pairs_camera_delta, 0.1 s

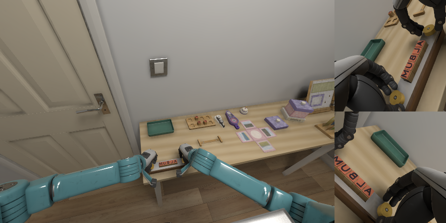R 84 237 649, 0 71 70, -24 -68 69, 27, tips 15 26 124, 23 68 125, 6 70 125. L -77 258 626, 1 72 70, -30 66 -68, 27, tips 16 -27 124, 24 -69 125, 6 -69 125. Base. Head -11 44. Camera 669, 0 -71 -70

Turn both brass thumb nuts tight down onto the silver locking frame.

R: position x=+0 y=+0 z=+0 rotation rx=-0.6 ry=-18.4 rz=-17.7 grip=+3 thumb thumb_x=+0 thumb_y=-2 thumb_z=+0 index index_x=+0 index_y=+2 index_z=+0 middle middle_x=+0 middle_y=+0 middle_z=+0 | L: position x=+1 y=-1 z=+1 rotation rx=+0.5 ry=-18.1 rz=-17.0 grip=+3 thumb thumb_x=+0 thumb_y=+2 thumb_z=+0 index index_x=+0 index_y=+0 index_z=+0 middle middle_x=+0 middle_y=+0 middle_z=+0 | head pan=+0.1 tilt=+0.0
